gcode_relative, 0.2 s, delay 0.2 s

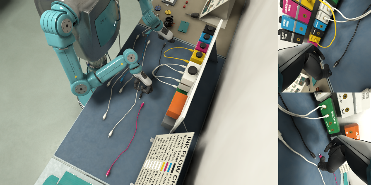R 413 -190 54, 0 -44 -90, 100 1 0, 10, tips 17 29 106, 18 65 108, 7 43 74. L 406 208 55, 1 37 -93, -100 2 0, 11, tips 18 -29 106, 18 -65 107, 7 -44 74. Base. Camera 550 -672 1088, -13 42 -90, 91 41 6

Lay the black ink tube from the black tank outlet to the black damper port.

T2 G91 G1 X-0.7 Y0.1 Z-0.2 A0.0 B0.0 C0.0 S10.6
